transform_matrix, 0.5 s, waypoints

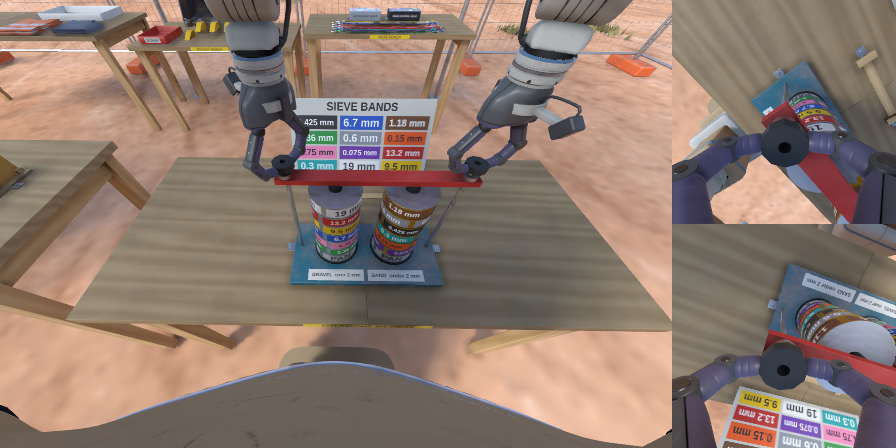R 421 -239 280, 0 1 -100, -28 96 1, 32, tips 0 -25 130, 0 23 130. L 419 101 280, -2 0 -100, 83 -56 -2, 32, tips 0 25 130, 0 -23 130. Base. Camera 100 1 548, 59 1 -81, 2 -100 0
right matrix: -0.961 -0.276 0.000 0.421 -0.276 0.961 0.006 -0.239 -0.001 0.005 -1.000 0.280; gripper: 0.032; thumb: 0.000 -0.025 0.130; index: 0.000 0.023 0.130
left matrix: 0.558 0.830 -0.020 0.419 0.830 -0.558 0.001 0.101 -0.010 -0.017 -1.000 0.280; gripper: 0.032; thumb: 0.000 0.025 0.130; index: 0.000 -0.023 0.130
base: 0.000 0.000 0.000

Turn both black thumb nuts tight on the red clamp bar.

right matrix: -0.694 0.720 0.000 0.420 0.720 0.694 0.003 -0.240 0.002 0.002 -1.000 0.281; gripper: 0.017; thumb: 0.000 -0.017 0.127; index: 0.000 0.011 0.125
left matrix: 0.996 -0.088 -0.014 0.418 -0.088 -0.996 0.014 0.100 -0.016 -0.013 -1.000 0.280; gripper: 0.017; thumb: 0.000 0.018 0.127; index: 0.000 -0.012 0.125
